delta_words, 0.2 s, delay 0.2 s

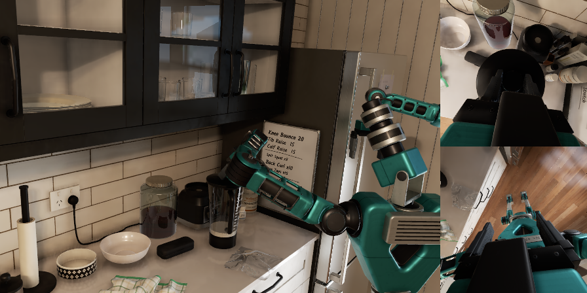R 543 341 1343, 0 100 0, 100 0 9, 94. L 52 483 1469, -50 79 35, 57 0 82, 46. Camera 781, 1 25 97, 100 -6 0

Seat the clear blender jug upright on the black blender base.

R right 1 L right 2 up 5 near 2 tipaway 0 open 10
